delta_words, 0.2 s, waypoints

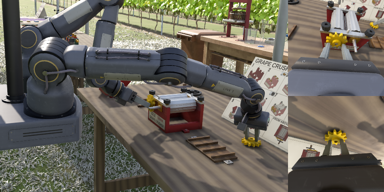R 408 489 1243, 24 87 44, -88 0 48, 24. L 17 429 1412, 81 50 30, 39 -8 -92, 36. Base. Camera 519, 1 27 96, 100 -4 0

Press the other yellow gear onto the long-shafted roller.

R left 3 up 28 away 2 tipaway 1 ccw 1 tipright 1 close 24 L left 22 up 12 near 8 tipaway 0 B500500500
